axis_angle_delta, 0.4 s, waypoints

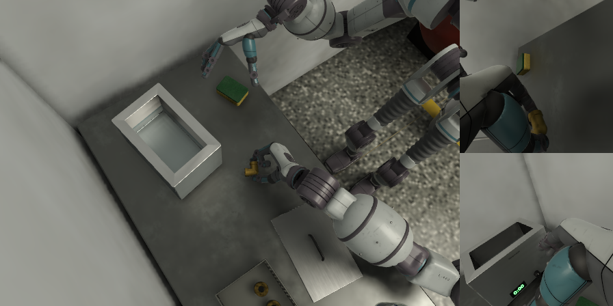R 570 -384 210, 54 54 -65, 70 -71 0, 119, tips 21 -14 152, 30 130 154, 6 130 155. L 633 -154 57, 58 -34 -75, 50 86 0, 20, tips 21 -29 153, 22 -84 155, 8 -54 85. Camera 880 63 1129, -18 -27 -95, -83 56 0

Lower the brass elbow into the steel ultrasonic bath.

right position: 0.0 0.0 0.0; thumb: 0.0 0.0 0.0; middle: 0.0 0.0 0.0
left position: 1.1 -1.5 9.7; rotation: 0.29 0.70 0.65 7.7; gripper: 0.5; thumb: 0.3 -3.5 -1.1; index: 0.6 3.5 -1.3; middle: 0.0 0.0 -0.6
